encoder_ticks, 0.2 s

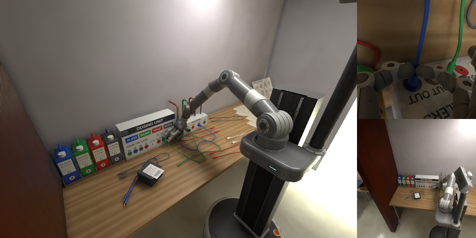R joints 107 66 27 83 -4 33 -113, 195 -653 48, 44 -13 -89, 90 11 43, 0, tips 0 -15 159, 30 94 176, 0 9 159, -30 95 177. Torso joints 862. Base. Camera 801 276 841, -50 -72 -48, -82 58 -1
3268,2803,2361,2991,1997,2421,760,0,0,-15,159,30,94,176,0,9,159,-30,95,177,862,0,0,2048

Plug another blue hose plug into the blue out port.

3268,2803,2364,2981,1995,2417,755,0,0,4,147,30,93,176,0,-17,141,-30,94,177,863,0,0,2048
